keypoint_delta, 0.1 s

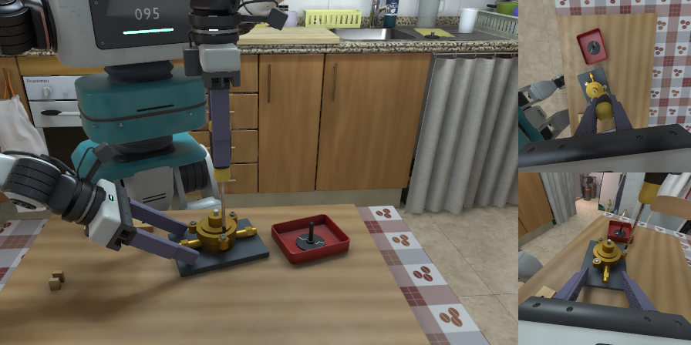R -129 441 609, 75 60 28, 36 0 -93, 76. L -58 262 591, 0 100 0, 20 0 -98, 28. Base. Camera 484, 0 45 89, 100 0 0

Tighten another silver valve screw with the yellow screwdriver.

R499509501496504498497503498 L501507499493500528504500472 B500500500
